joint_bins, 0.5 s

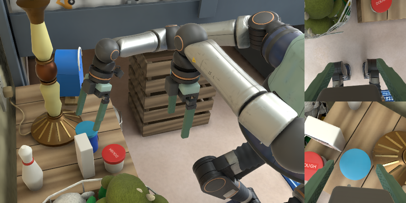R joints 68 36 -56 74 65 -81 4, 610 -232 128, 34 17 -93, 43 -90 -1, 80. L joints 105 7 -85 83 104 -98 78, 410 -25 265, 0 0 -100, 0 -100 0, 80. Torso joints 115. Camera 684 476 805, -28 -71 -65, -95 32 6

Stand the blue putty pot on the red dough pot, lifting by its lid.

122 123 125 120 121 138 126 255 128 128 128 128 128 128 128 255 128
